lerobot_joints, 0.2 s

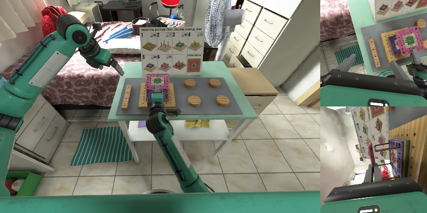R joints 9 -9 -34 110 -54 -45 -48, 629 5 124, 100 0 0, 0 0 -100, 5. L joints 67 41 -46 105 67 -98 -155, 648 214 221, 39 -19 -90, -43 -90 1, 108. Torso joints 530. Base. Camera 133 0 558, 65 -1 -76, -2 -100 0
{"right_j1.pos": 9.3, "right_j2.pos": -8.8, "right_j3.pos": -34.3, "right_j4.pos": 109.6, "right_j5.pos": -54.4, "right_j6.pos": -45.2, "right_j7.pos": -48.3, "right_grip.pos": 4, "left_j1.pos": 67.5, "left_j2.pos": 40.9, "left_j3.pos": -46.2, "left_j4.pos": 105.3, "left_j5.pos": 67.0, "left_j6.pos": -98.1, "left_j7.pos": -154.9, "left_grip.pos": 98, "t1.pos": 529.9, "forward.pos": 0.0, "left.pos": 0.0, "turn_left.pos": 0.0}

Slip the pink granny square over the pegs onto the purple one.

{"right_j1.pos": 10.3, "right_j2.pos": -7.9, "right_j3.pos": -35.4, "right_j4.pos": 109.1, "right_j5.pos": -54.4, "right_j6.pos": -46.2, "right_j7.pos": -46.9, "right_grip.pos": 0, "left_j1.pos": 67.4, "left_j2.pos": 40.9, "left_j3.pos": -46.2, "left_j4.pos": 105.3, "left_j5.pos": 67.0, "left_j6.pos": -98.1, "left_j7.pos": -154.9, "left_grip.pos": 98, "t1.pos": 529.9, "forward.pos": 0.0, "left.pos": 0.0, "turn_left.pos": 0.0}
